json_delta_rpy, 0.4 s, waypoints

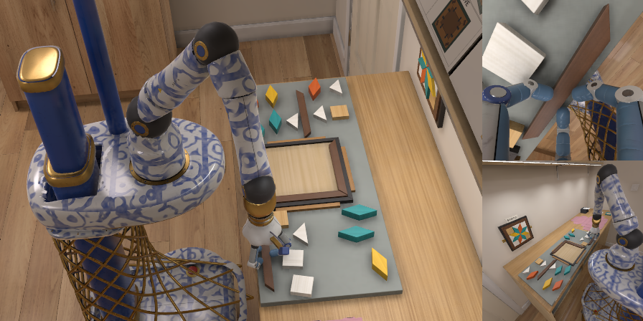R 308 -263 827, 0 0 -100, -100 0 0, 27, tips 0 -21 133, 18 11 133, -18 11 133. Base. Camera 283 -1316 2230, 0 70 -71, 100 -6 -7

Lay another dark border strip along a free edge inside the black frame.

{"arm": {"position": {"x": -0.2, "y": 0.0, "z": 2.2}, "rotation": {"roll": 0.0, "pitch": 0.1, "yaw": 0.0}, "grip": 0.07, "thumb": {"thumb_x": 0.0, "thumb_y": 1.8, "thumb_z": -2.1}, "index": {"index_x": -3.7, "index_y": -3.6, "index_z": -3.1}, "middle": {"middle_x": 4.7, "middle_y": -3.5, "middle_z": -3.0}}, "base": {"forward": 0.0, "left": 0.1, "turn_left": 0.0}}
